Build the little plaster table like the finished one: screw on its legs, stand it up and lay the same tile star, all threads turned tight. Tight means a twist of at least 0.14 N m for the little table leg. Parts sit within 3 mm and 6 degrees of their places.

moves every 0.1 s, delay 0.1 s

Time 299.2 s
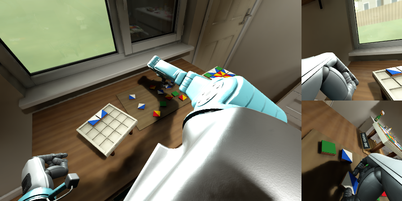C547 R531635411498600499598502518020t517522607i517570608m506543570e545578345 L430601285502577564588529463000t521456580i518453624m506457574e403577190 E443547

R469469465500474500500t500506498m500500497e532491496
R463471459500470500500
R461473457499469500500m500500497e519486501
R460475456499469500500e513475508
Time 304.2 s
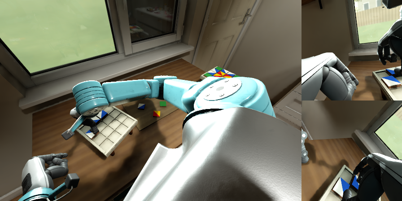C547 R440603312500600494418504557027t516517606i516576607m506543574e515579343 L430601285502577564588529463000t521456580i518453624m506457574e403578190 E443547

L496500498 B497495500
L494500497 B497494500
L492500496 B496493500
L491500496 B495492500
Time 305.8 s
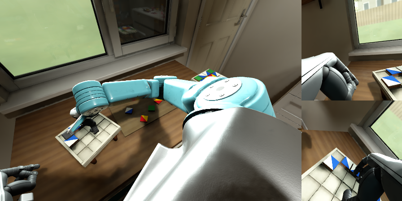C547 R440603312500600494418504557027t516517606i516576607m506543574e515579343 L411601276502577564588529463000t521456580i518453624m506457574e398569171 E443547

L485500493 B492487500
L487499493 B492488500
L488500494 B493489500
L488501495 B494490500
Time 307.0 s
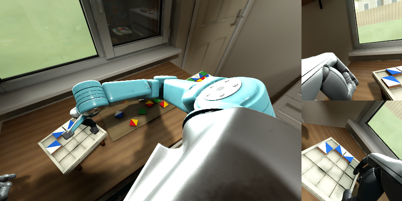C547 R440602312500600494418504557027t516517606i516576607m506543574e515579343 L399601270502576564588529463000t521456580i518453624m506457574e399564160 E443547

hold
hold
L500500500
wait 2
E507500
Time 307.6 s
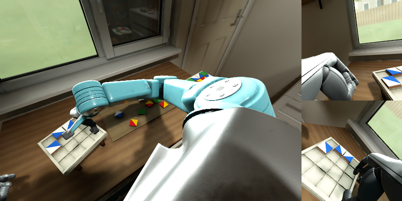C547 R440603312500600494418504557027t516517606i516576607m506543574e515579343 L399601270502576564588529463000t521456580i518453624m506457574e399564160 E443547

E530500
E561501
E588502
E598502
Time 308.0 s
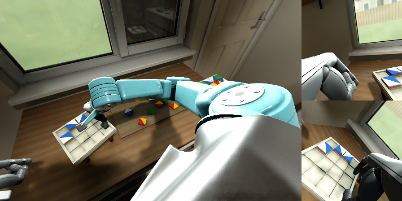C547 R453602320499600494428504569027t516517606i516576607m506543574e532579339 L406601285512577563581529450000t521456580i518453624m506457574e389564177 E451547

E586502
E556501
hold
hold
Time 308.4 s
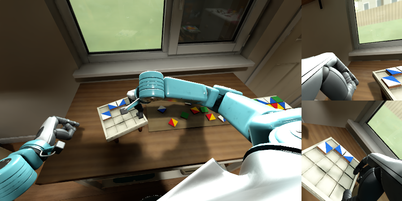C547 R485602330497600495455504589027t516517606i516576607m506543574e566578322 L429601313532577556560529425000t521456580i518453624m506457574e377564217 E471547

hold
hold
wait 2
R512496503500504500500 L491499497493500497500
R525493506500510500500 L481497493486500494500
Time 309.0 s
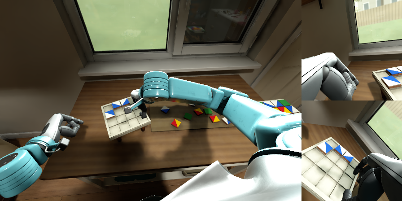C547 R488602331497600495457504590027t516517606i516576607m506543574e568578321 L431601315533577555558529424000t521456580i518453624m506457574e377564219 E472547

R541498510501516499500 L477497492484499492500
R551508513501520499500 L480499492486499493500
R556516514500523499500 L488499495491500495500
R556520514500523499500
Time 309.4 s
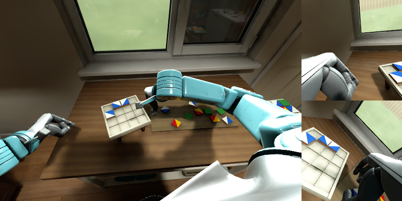C547 R503602335497600496476503597027t516517606i516576607m506543574e580577318 L423601311540583539561508421000t521456580i518453624m506457574e374556215 E472547

R555523514501523498500e541487482 L500500500499500500500
R553526514501523498500e537485482
R552530513500523498500e532486482
R550532513500523498500e526488483
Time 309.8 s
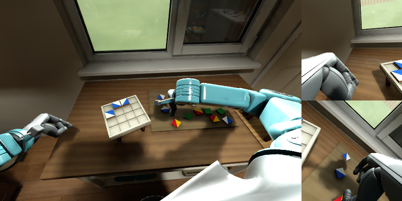C547 R526612340497600498510503599027t516517606i516576607m506543574e598572310 L422600311542583536561504421000t521456580i518453624m506457574e373554215 E472547

R547535512500523498500
R543535511501522499500
R533533508501517499500 L500501500
R521527505500511499500
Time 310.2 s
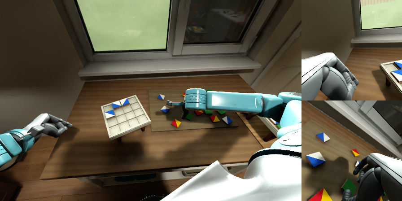C547 R546626345498600498542502591027t516517606i516576607m506543574e607568303 L422600311542583537561504421000t521456580i518453624m506457574e373554215 E472547

R509515502
R502505501
hold
hold
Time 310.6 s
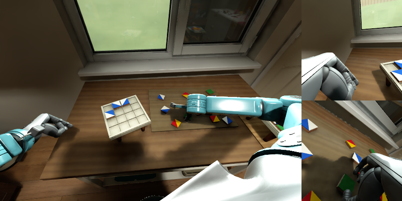C547 R552633347499600498550502586027t516517606i516576607m506543574e607569302 L422601311542583537561504421000t521456580i518453624m506457574e373554215 E472547

hold
R500507499500501500500
R500512499t500503500i500498500
R500510499t500505500i500495500
